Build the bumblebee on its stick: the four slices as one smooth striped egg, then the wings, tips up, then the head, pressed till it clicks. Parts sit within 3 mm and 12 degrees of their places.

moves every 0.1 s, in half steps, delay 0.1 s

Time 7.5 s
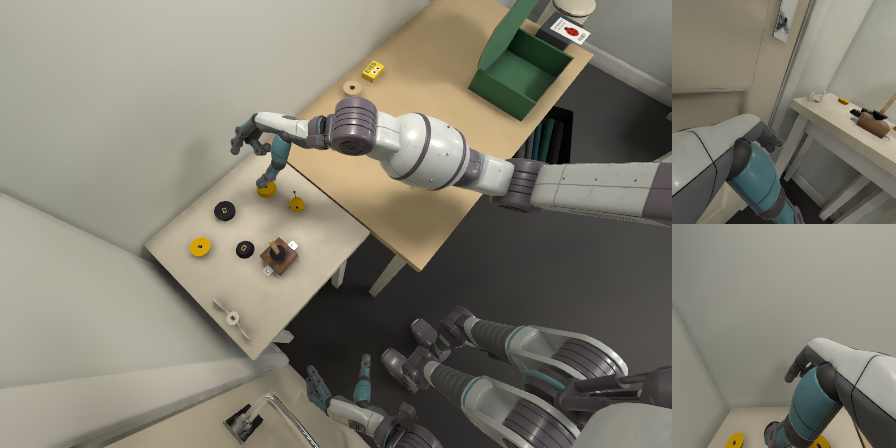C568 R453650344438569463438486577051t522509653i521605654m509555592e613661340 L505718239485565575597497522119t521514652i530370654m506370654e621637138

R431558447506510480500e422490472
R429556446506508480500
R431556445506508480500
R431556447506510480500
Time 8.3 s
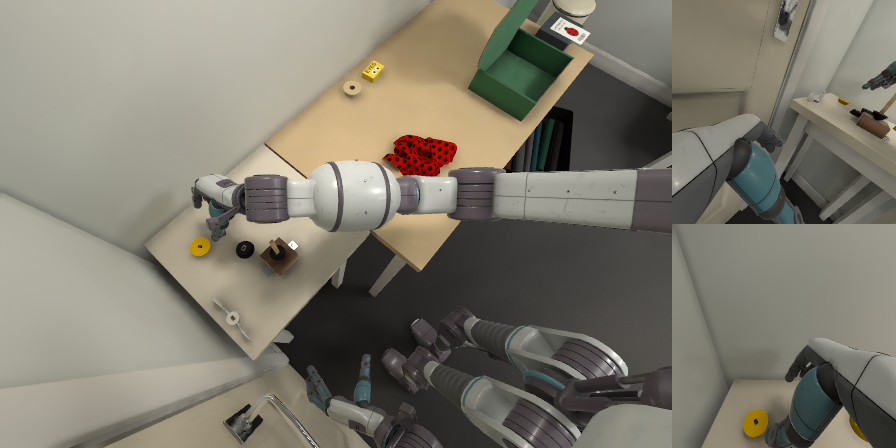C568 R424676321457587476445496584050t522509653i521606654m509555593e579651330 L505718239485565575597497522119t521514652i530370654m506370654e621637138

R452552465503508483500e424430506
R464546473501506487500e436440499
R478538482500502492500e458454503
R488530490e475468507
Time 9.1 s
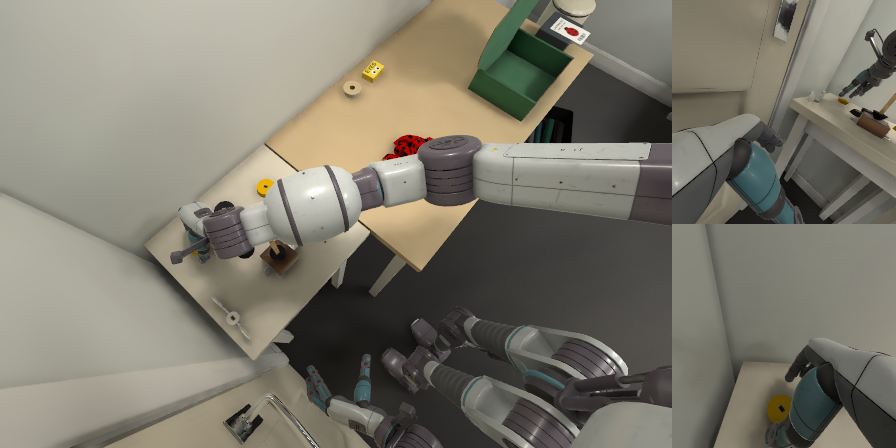C568 R414691314466592479449501586050t522509653i521606654m509555593e558632332 L505718239485565575597497522119t521514652i530370654m506370654e621637138

hold
hold
R504512499t500502500i501498500e499492506
R505526497t500505500i501494500e497486513
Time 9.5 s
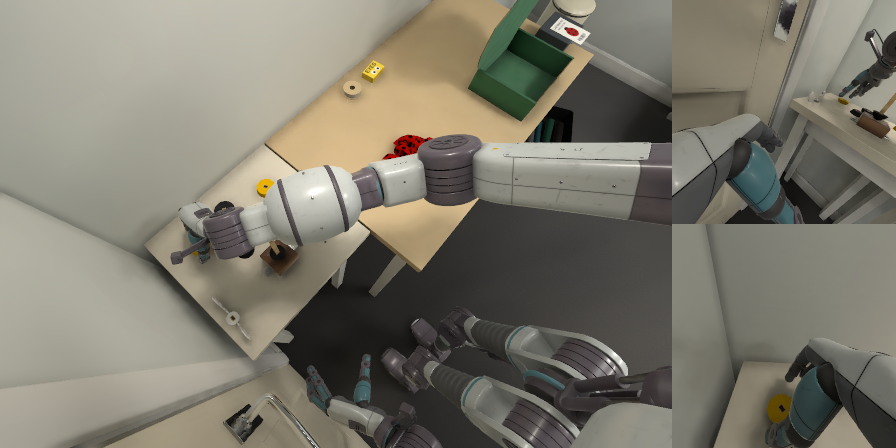C568 R414692314466592479449501586050t522510653i521606654m509555593e558631333 L505718239485565575597497522119t521514652i530370654m506370654e621637138

R506530499i500494500e494486509
R502524500t500504500i500495500e495492505
R500512500t500504500i500495500e496494501
Rt500504500i500495500
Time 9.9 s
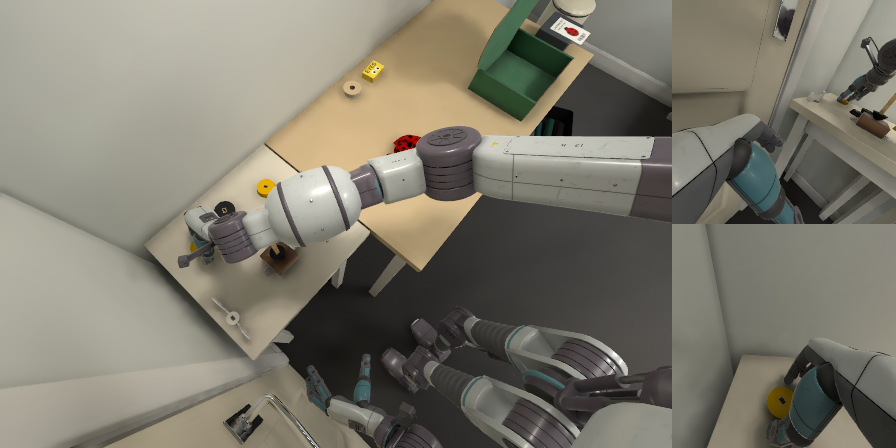C568 R415697313466592480450501586042t522515653i522599654m509555593e557629334 L505718239485565575597497522119t521514652i530370654m506370654e621637138

Rt500504500i500495500
Rt500504500i500495500
Rt500504500i500496500
Rt499504500i500496500
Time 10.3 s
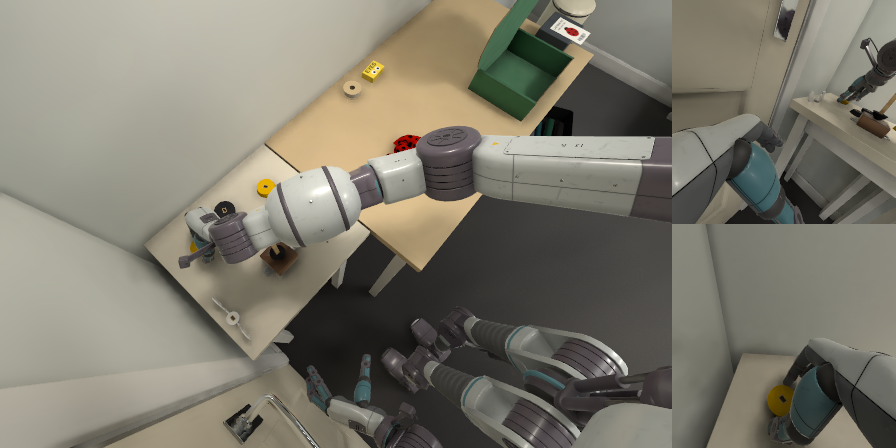C568 R415697313466592480450501586034t522519653i522593654m509555593e557629334 L505718239485565575597497522119t521514652i530370654m506370654e621637138

Rt500504500i501496500
R500498500t500504500i500496500
R500488500t500503500i500498500e496486511
R502472500t501509499i501492499m500500497e496480521
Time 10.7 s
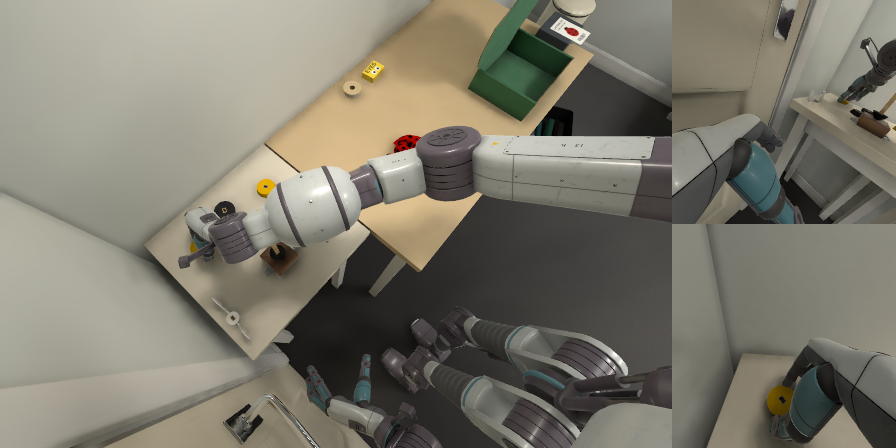C568 R415697313466592479450501586030t521522654i522590655m509555593e557629334 L505718239485565575597497522119t521514652i530370654m506370654e621637138

R513452501500494500500t501516497i502485497m500499496e513488534
R528444498500486500500t501517497i502483497m500499496e532498544
R537442500500474500500t501518496i502481496m500500496
R538452498500466500500m500500496
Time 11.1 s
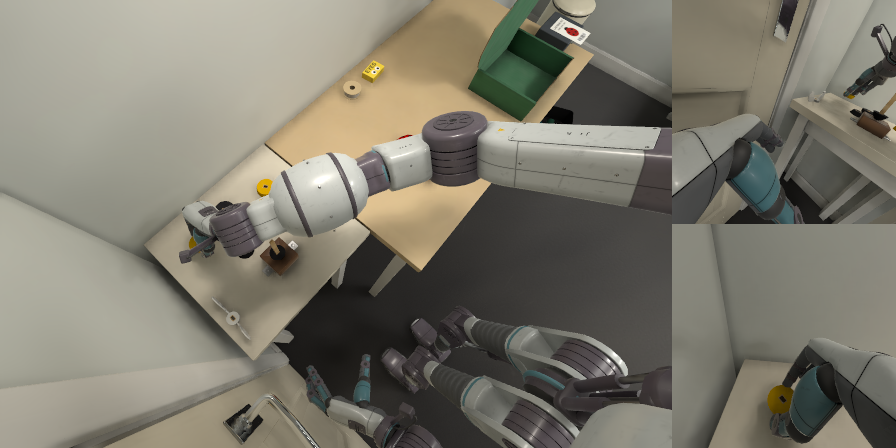C568 R419687313467592478444500583027t521524653i522589655m509554589e560626341 L505718239485565575597497522119t521514652i530370654m506370654e621637138

R541460499498464498500m500500496
R542462497498462498500t502518497m500500496
R545462499498462500500e540470565
R545464499498462500500m500500496
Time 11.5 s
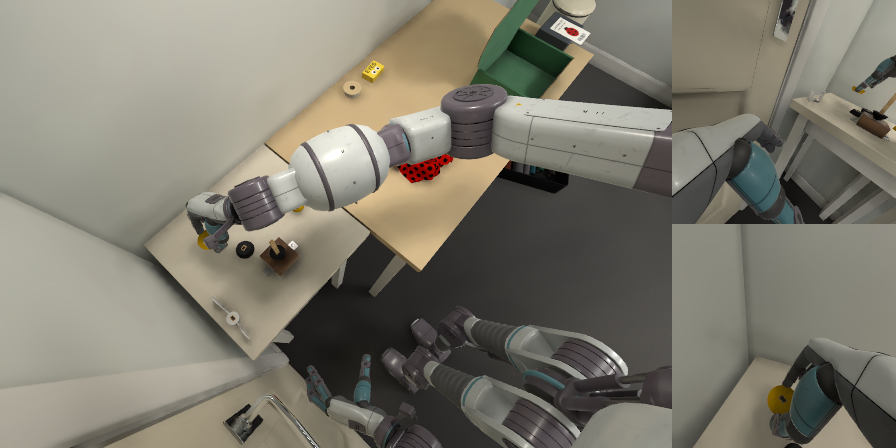C568 R428678312475592470424500565027t521524653i522589655m509554584e569623354 L505718239485565575597497522119t521514652i530370654m506370654e621637138

R547466498498462498500
R546464496498460498500m500501497
R544464497498460500500
R545464499498462500500
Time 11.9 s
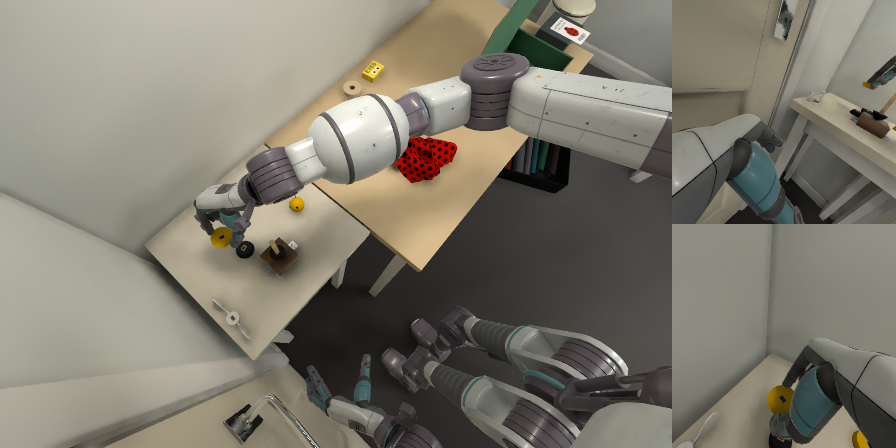C568 R438671311484592464409500542027t521524653i522589655m509555580e577616366 L505718239485565575597497522119t521514652i530370654m506370654e621637138

R545468499498464498500e525454542
R540468498500466498500
R536470496500470498500
R536476496498474498500
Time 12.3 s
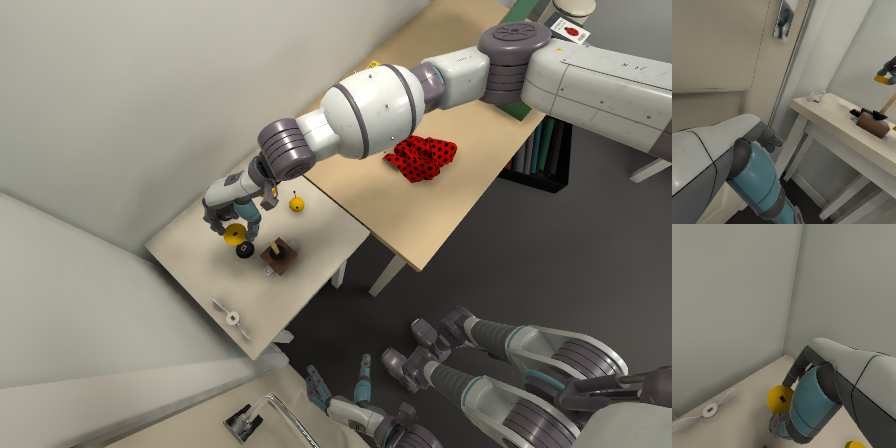C568 R448664311493592462402500518027t521524653i522589655m509555580e582607375 L505718239485565575597497522119t521514652i530370654m506370654e621637138

R532478497498482500500
R526480498498490500500
R516488499
R508494498500498498500
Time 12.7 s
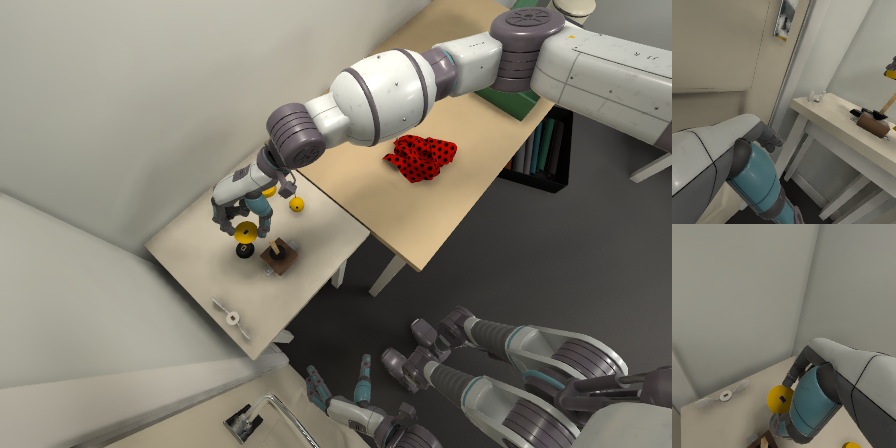C568 R454659310497592461400500507027t521524653i522589655m509555580e587603379 L505718239485565575597497522119t521514652i530370654m506370654e621637138

hold
hold
hold
hold
R512502497
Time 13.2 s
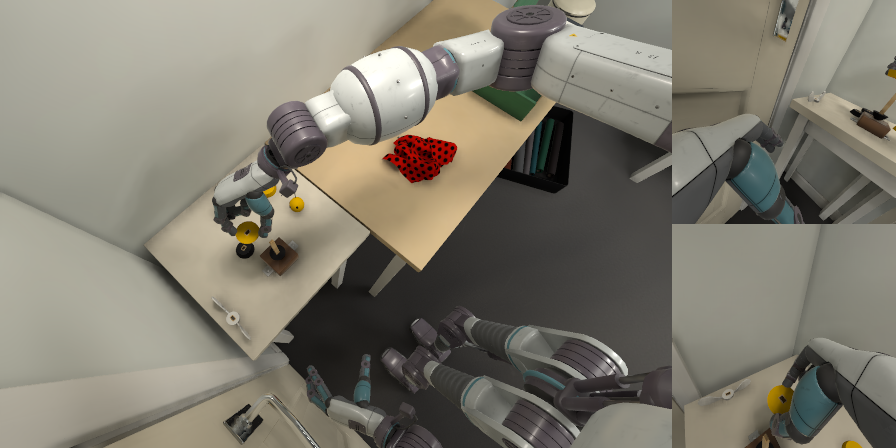C568 R455659310498592461400500506027t521524653i522589655m509555580e587603379 L505718239485565575597497522119t521514652i530370654m506370654e621637138

R522502495
R531504493
R533502491e523500511
R533504491e523500511
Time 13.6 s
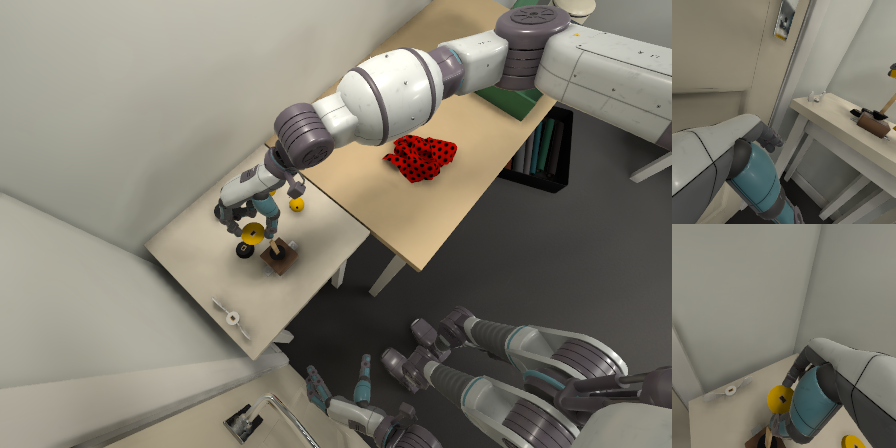C568 R459659309498592461400500506027t521524653i522589655m509555580e590604381 L505718239485565575597497522119t521514652i530370654m506370654e621637138

R531504491e522502510
R527506492
R519506494500500498500
R510508498
